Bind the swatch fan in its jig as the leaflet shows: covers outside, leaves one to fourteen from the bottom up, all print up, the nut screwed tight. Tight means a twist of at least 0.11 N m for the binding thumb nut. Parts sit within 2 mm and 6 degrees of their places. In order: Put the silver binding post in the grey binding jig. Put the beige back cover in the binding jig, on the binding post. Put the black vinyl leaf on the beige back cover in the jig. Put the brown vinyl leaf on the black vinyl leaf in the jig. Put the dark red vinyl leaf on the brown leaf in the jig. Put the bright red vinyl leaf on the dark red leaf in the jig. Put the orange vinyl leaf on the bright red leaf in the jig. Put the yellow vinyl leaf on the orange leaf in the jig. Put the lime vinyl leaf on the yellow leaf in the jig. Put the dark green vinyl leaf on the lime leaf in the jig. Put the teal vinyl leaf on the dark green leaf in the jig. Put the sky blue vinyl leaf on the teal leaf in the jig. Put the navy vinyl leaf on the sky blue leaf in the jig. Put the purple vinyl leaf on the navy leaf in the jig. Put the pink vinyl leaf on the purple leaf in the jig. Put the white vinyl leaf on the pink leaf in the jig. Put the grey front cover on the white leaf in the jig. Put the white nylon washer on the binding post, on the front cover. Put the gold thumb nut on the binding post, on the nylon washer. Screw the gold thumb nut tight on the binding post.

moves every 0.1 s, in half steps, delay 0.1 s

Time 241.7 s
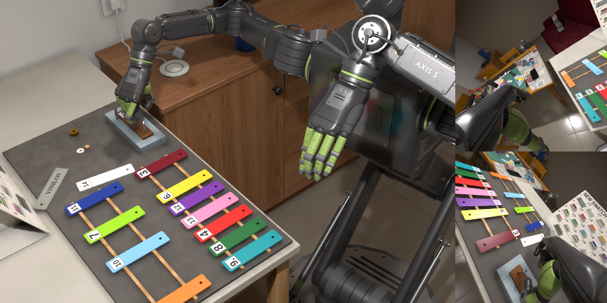C541 R428754580500600500462500407030t516516607i516579607m506544574r490541566l479539559e492723648 L531692465500600500567499574096t515512623i521394624m504394625r487393622l472396602e607665439

R520494472500464500500
R520496472500464500500
R518498473500464498500
R518500473500464498500
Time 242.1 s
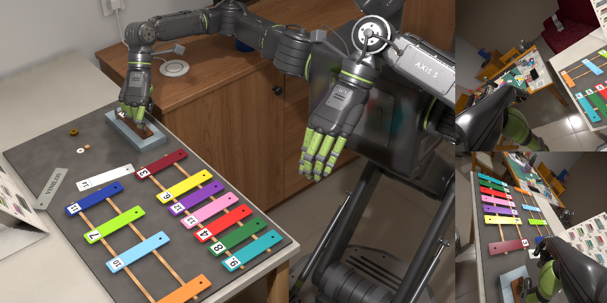C541 R432753575500600500489500401030t516516607i516579607m506544574r490541566l479539559e487721645 L531692465500600500567499574096t515512623i521394624m504394625r487393622l472396602e607665439

R520502472500464500500
R520508472500464500500
R520516472502464500500
R520524472502464500500
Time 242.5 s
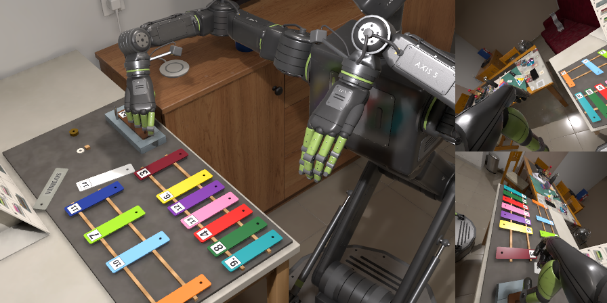C541 R436756569500600500517500401030t516516607i516579607m506544574r490541566l479539559e482718642 L531692465500600500567499574096t515512623i521394624m504394625r487393622l472396602e607665439

R520528472500464498500
R518528473498464499500
R518528475500466500500
R520528474500466500500
